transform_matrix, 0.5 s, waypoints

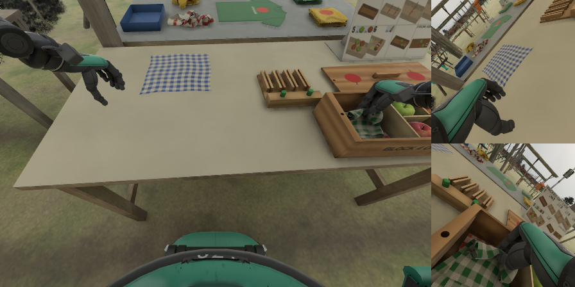R 528 -481 66, 16 0 -99, 99 2 16, 0, tips 12 34 125, 22 48 125, 4 50 126, -13 48 122, -27 49 109. L 527 304 129, -1 0 -100, -95 31 1, 56, tips 15 -11 125, 21 -83 126, 4 -82 126, -12 -83 122, -28 -85 109. Base. Head 0 49. Camera 135 0 452, 55 0 -83, 0 -100 0
right matrix: -0.024 0.986 0.163 0.528 1.000 0.025 -0.002 -0.481 -0.006 0.163 -0.987 0.066; gripper: 0.000; thumb: 0.012 0.034 0.125; index: 0.022 0.048 0.125; middle: 0.004 0.050 0.126; ring: -0.013 0.048 0.122; little: -0.027 0.049 0.109
left matrix: -0.311 -0.950 -0.010 0.527 -0.950 0.311 -0.001 0.304 0.005 0.009 -1.000 0.129; gripper: 0.056; thumb: 0.015 -0.011 0.125; index: 0.021 -0.083 0.126; middle: 0.004 -0.082 0.126; ring: -0.012 -0.083 0.122; little: -0.028 -0.085 0.109
base: 0.000 0.000 0.000
head: -0.001 0.849

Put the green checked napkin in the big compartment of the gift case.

right matrix: -0.024 0.978 0.208 0.530 1.000 0.024 0.003 -0.481 -0.002 0.208 -0.978 0.052; thumb: 0.016 0.052 0.119; index: 0.020 0.039 0.121; middle: 0.004 0.045 0.123; ring: -0.013 0.047 0.122; little: -0.028 0.049 0.109
left matrix: -0.311 -0.950 -0.010 0.527 -0.950 0.311 -0.002 0.304 0.005 0.009 -1.000 0.129; thumb: 0.015 -0.012 0.125; index: 0.021 -0.082 0.126; ring: -0.013 -0.084 0.122; little: -0.027 -0.085 0.109
